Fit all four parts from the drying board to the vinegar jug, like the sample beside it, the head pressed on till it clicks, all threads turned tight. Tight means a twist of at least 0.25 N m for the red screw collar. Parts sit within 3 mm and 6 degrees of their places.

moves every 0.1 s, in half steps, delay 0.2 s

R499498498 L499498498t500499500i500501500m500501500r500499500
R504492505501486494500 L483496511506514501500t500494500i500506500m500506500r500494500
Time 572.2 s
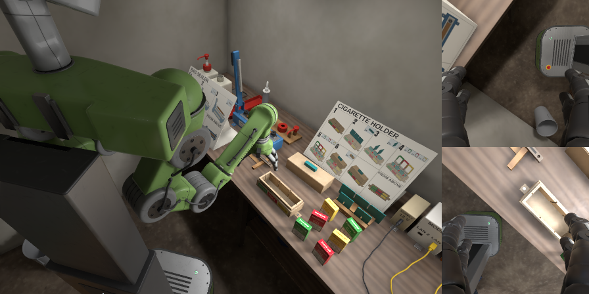C543 R530673415503599515598500481126t518426647i518574647m482574647r482426647e476647362 L451673461512599495471499404126t518574647i518426647m482426647r482574647e396631407

R509482514503466487500 L463490533511536501500t500488500i500512500m500512500r500488500e491500508
R515472521503448479500 L445484550515554503500t500489500i500511500m500511500r500489500e489504515
R520468527502438475500e505498506 L435480559518562503500t500491500i500511500m500511500r500489500e487506516
R521464529501436473500e512488511 L430480560519566505500t500494500i500511500m500511500r500489500e483500514
R520462527500434472500e510488512 L429480559520568509500t500495500i500511500m500511500r500489500e485496513
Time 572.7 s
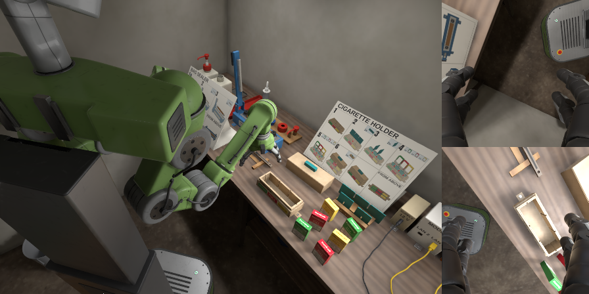C543 R534668419511598519598486515126t518426647i518574647m482574647r482426647e478646364 L441670471510600502440507420104t518560647i518440647m482440647r482560647e393632409

R522462526499434470500e509490511 L428478557520570512500t500495500i500511500m500511500r500489500e485498513
R522462526496436470500e510490512 L427478553520570512500t500493500i500511500m500511500r500489500e483500514
R520460527496438470500 L426476548519568513500t500492500i500511500m500511500r500489500e481500508
R519460526493440469500 L425476544518568516500t500492500i500510500m500510500r500490500e481502508
R515466521493448472500 L424476540517568517500t500491500i500505500m500505500r500495500e479504507
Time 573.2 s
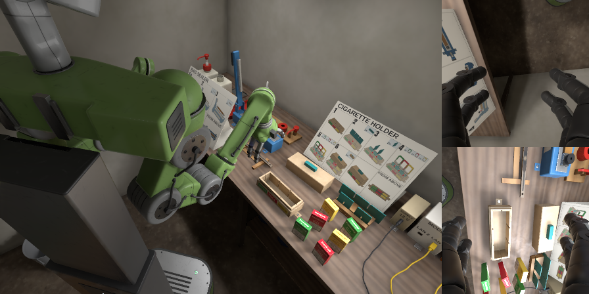C543 R540658427523594526565465568126t518426647i518574647m482574647r482426647e480643367 L421664486506599514404510474077t518550647i518457647m482457647r482543647e388632412

R511474517495462478500 L423476532518568519500t500491500i500504500m500504500r500496500e478506502
R506484508497478487500 L422474525517566520500t500492500e477506498
R501492502499490493500 L421472521516566523500t500498500i500509499m500509499r500491499
L423472514515566524500t500487498i500523495m500523495r500477495
L424472506514566527500t500495499i500505499m500505499r500495499
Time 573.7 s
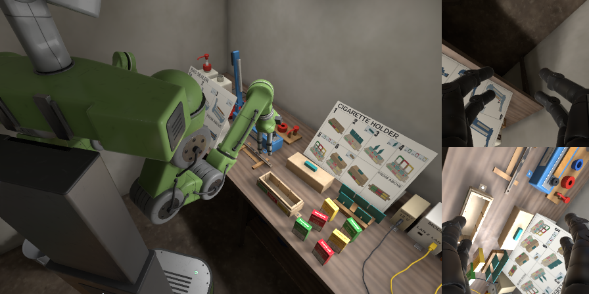C543 R543652432530591530535460585126t518426647i518574647m482574647r482426647e481641368 L401658495503596527407492536057t518538647i518465647m482465647r482535647e382632412

L425472497516564528500t500501500i500492501m500492501r500508501
L427470487514564530500t500505501
L429470480513564531500
L433470478511564532500
L434470474512562534500
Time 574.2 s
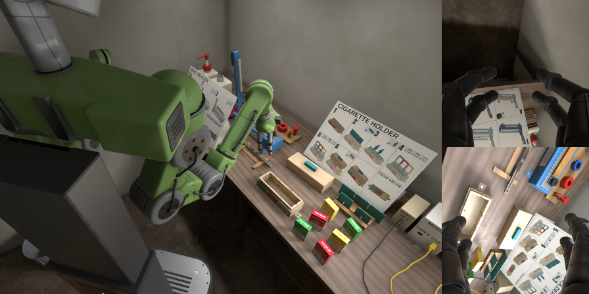C543 R543652432530591530535460585126t518426647i518574647m482574647r482426647e481641368 L381650495498592539449466579054t518536647i518465647m482465647r482535647e377632405

L437470471511560535500
L446474472508550532500
L458480478506538523500
L474488485504524515500
L489494493
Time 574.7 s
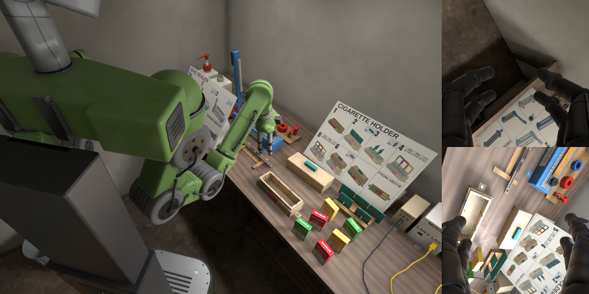C543 R543652432530591530535460585126t518426647i518574647m482574647r482426647e481641368 L366643488496587549503451587055t518536647i518464647m482464647r482536647e374636397

hold
hold
hold
Le497530531
R499498496
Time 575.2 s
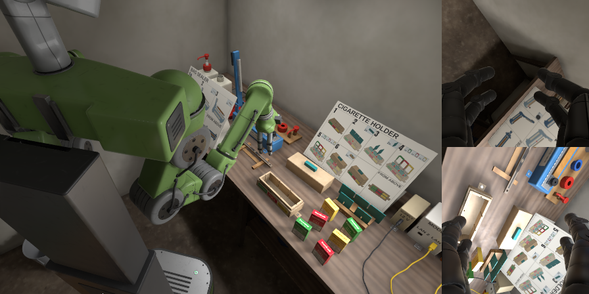C543 R543652432530591530535460585126t518426647i518574647m482574647r482426647e481641368 L365642488495586550508450587055t518536647i518464647m482464647r482536647e373636397

R498496494 L498498494
hold
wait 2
L499498498
R500490497e501488502 L499488498e499494506
R500472497e501474502 L499472498e499478506
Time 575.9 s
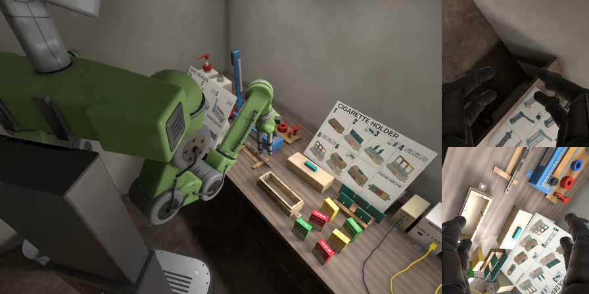C543 R543652431530591530535460585126t518426647i518574647m482574647r482426647e481641368 L364642487495587550508450587055t518536647i518464647m482464647r482536647e373636396

R499458498e503460503 L499458498e501462504
R499448498e503452503 L500448497e499454506
R497450497e501452502 L500450497e500452503
R499452498e501452502 L499452498e501452502
R499454498e501454502 L499454498e501454502
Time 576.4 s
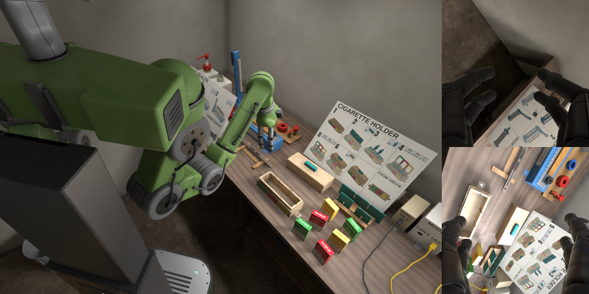C543 R543642431530590530535460585126t518426647i518574647m482574647r482426647e482631369 L365632488495586550508450586055t518536647i518464647m482464647r482536647e373626398

R499454498e501456502 L499454498e500456500
R500458497e500458500 L500458497e500458500
R500466497e499462498 L499466496e500464497
R499482498e499476498 L499482496e500478497
hold
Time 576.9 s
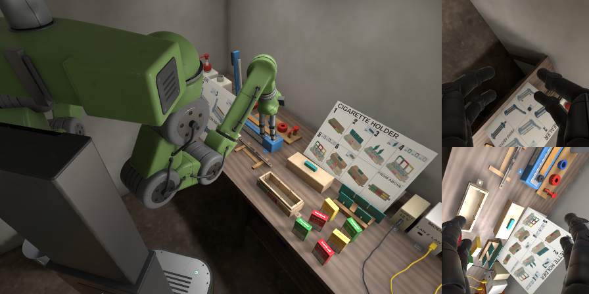C543 R543631431530591530535460585126t518426647i518574647m482574647r482426647e481619368 L365621488495587550508451587055t518536647i518464647m482464647r482536647e373615397

hold
R500498497
L499498498
hold
B501501498
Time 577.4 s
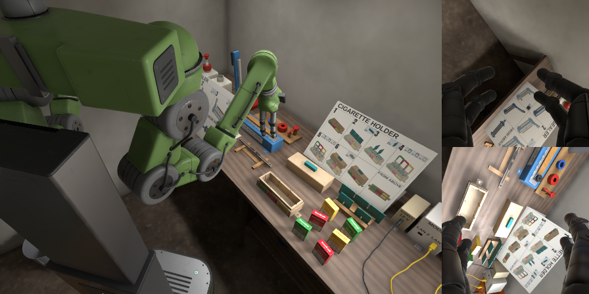C543 R543629431530591530535460585126t518426647i518574647m482574647r482426647e481619368 L364620488495587550508451587055t518536647i518464647m482464647r482536647e373614397

B502502493
B504504486
B505507478
B507509472
B509510465
B512512459
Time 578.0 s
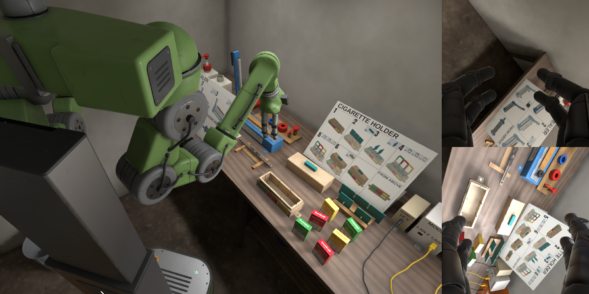C543 R546629427531591529539460583126t518426647i518574647m482574647r482426647e480619367 L370619492498586550512450586055t518536647i518464647m482464647r482536647e374614402

B513514453
B514516448
B516517442
B518519437
B519520432
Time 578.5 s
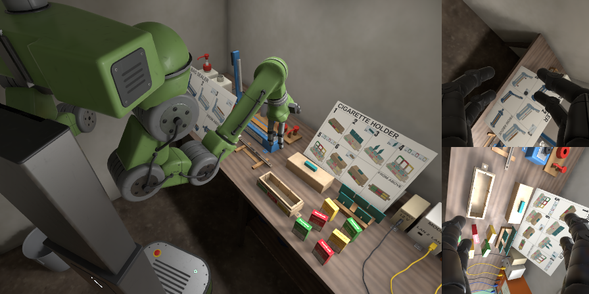C543 R552629413536591523552460575126t518426647i518574647m482574647r482426647e477619365 L389619507506587550526450583055t518536647i518464647m482464647r482536647e379614419

B520521428
B521522425
B522523422
B523523419
B524524416
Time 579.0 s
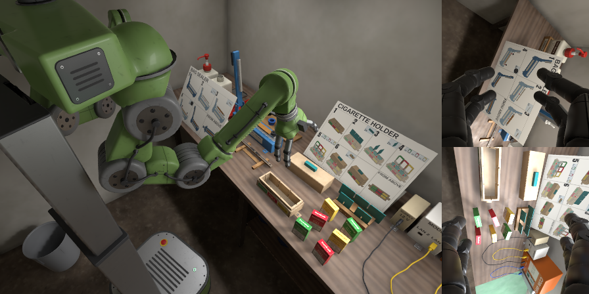C543 R556629389541590513570460559126t518426647i518574647m482574647r482426647e471619362 L424619522519587546547451573055t518536647i518464647m482464647r482536647e391614440

B524525415
B524525415
B524524415
B524525414
B524525415
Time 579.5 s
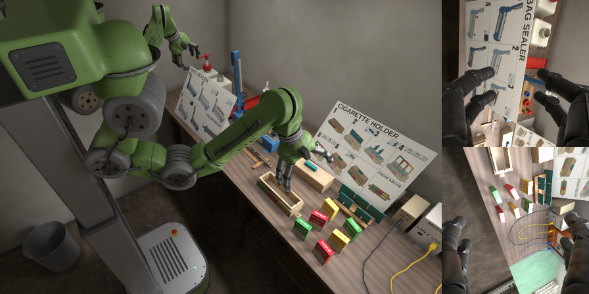C543 R553629361543590500585460534126t518426647i518574647m482574647r482426647e464619361 L469620528532587538567451555055t518536647i518464647m482464647r482536647e413614460

B524524416
B523523418
B522523421
B522523423
B521522427
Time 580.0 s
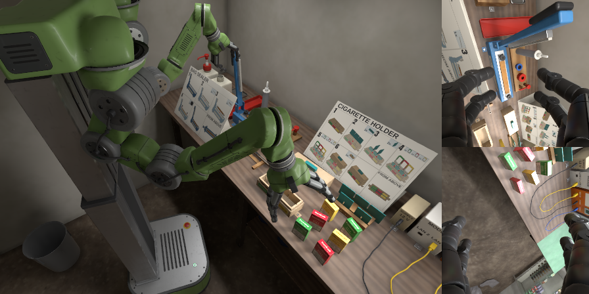C543 R542629335540591487591460506126t518426647i518574647m482574647r482426647e457619363 L513620520543587526581451531055t518536647i518464647m482464647r482536647e439614473

R497498500 B519520431
B518519435
B517518440
B515516446
B513514451
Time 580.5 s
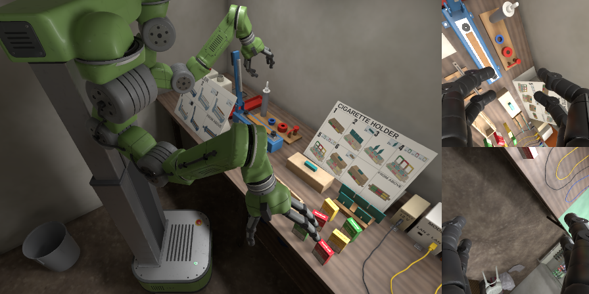C543 R526629317536590477590460482126t518426647i518574647m482574647r482426647e452618365 L547620503548587514586451509055t518536647i518464647m482464647r482536647e462614477

B512513457
B510511463
L497498500 B508509470
B506507476
B504505483
